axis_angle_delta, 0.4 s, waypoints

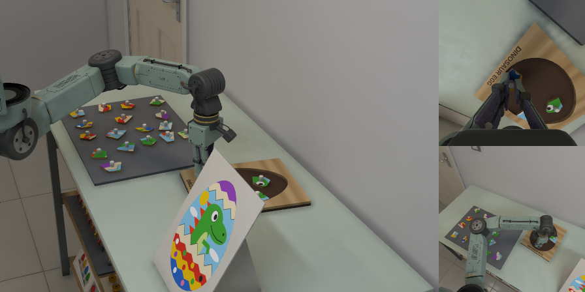R 692 -125 894, -1 0 -100, 84 55 0, 9. Base. Camera 126 -1505 1766, 35 81 -47, 92 -39 2

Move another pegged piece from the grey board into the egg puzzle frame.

position: 0.1 -0.2 -0.7; rotation: -0.08 -0.26 -0.96 1.5; gripper: 0.0
base: 0.0 0.0 0.0
